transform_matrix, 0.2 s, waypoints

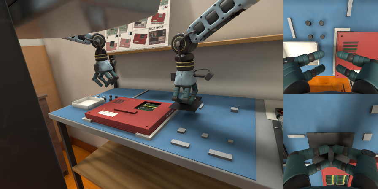R 402 -61 848, 0 1 -100, -100 0 0, 4, tips 19 -10 108, 19 11 108, -19 11 108, -19 -10 108. L 381 334 898, 0 0 -100, 1 -100 0, 23, tips 19 20 109, 19 -20 109, -19 -20 109, -19 20 109. Base. Camera -114 -250 1073, 76 57 -30, 57 -81 -11
right matrix: -0.004 -1.000 0.005 0.402 -1.000 0.004 0.006 -0.061 -0.006 -0.005 -1.000 0.848; gripper: 0.004; thumb: 0.019 -0.010 0.108; index: 0.019 0.011 0.108; middle: -0.019 0.011 0.108; ring: -0.019 -0.010 0.108
left matrix: 1.000 0.005 -0.002 0.381 0.005 -1.000 -0.003 0.334 -0.002 0.003 -1.000 0.898; gripper: 0.023; thumb: 0.019 0.020 0.109; index: 0.019 -0.020 0.109; middle: -0.019 -0.020 0.109; ring: -0.019 0.020 0.109
base: 0.000 0.000 0.000

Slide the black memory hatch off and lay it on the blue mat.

right matrix: -0.001 -1.000 -0.002 0.406 -1.000 0.001 0.000 -0.084 0.000 0.002 -1.000 0.823; gripper: 0.000; thumb: 0.019 0.001 0.099; index: 0.019 -0.006 0.093; middle: -0.019 -0.005 0.093; ring: -0.019 0.006 0.094
left matrix: 1.000 0.005 -0.002 0.381 0.005 -1.000 -0.002 0.334 -0.002 0.002 -1.000 0.898; gripper: 0.024
